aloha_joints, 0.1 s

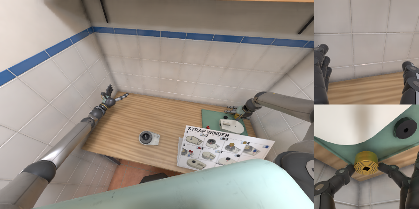R joints 70 73 -109 62 -39 -5 48, 471 -743 55, 20 -32 -93, 81 58 -2, 39, tips 0 -30 145, 23 91 139, 0 27 146, -23 91 139. L joints 30 33 -45 68 1 22 130, 764 171 204, 82 -58 3, -58 -81 -6, 126, tips 0 76 145, 23 -74 147, 0 -74 147, -23 -74 147. Torso joints 864. Camera 131 -16 766, 62 -11 -77, -18 -98 0
[0.527, 0.576, -0.778, 1.186, 0.012, 0.378, 2.275, 1.00, 0.000, 0.076, 0.145, 0.023, -0.074, 0.147, 0.000, -0.074, 0.147, -0.023, -0.074, 0.147, 1.224, 1.279, -1.904, 1.077, -0.680, -0.095, 0.843, 0.31, 0.000, -0.030, 0.145, 0.023, 0.091, 0.139, 0.000, 0.027, 0.146, -0.023, 0.091, 0.139, 0.864]

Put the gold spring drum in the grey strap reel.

[0.527, 0.576, -0.778, 1.186, 0.012, 0.378, 2.276, 1.00, 0.000, 0.076, 0.145, 0.023, -0.074, 0.147, 0.000, -0.074, 0.147, -0.023, -0.074, 0.147, 1.295, 1.343, -1.871, 1.197, -0.768, -0.160, 0.828, 0.20, 0.000, -0.013, 0.140, 0.023, 0.090, 0.140, 0.000, 0.002, 0.137, -0.023, 0.090, 0.140, 0.864]
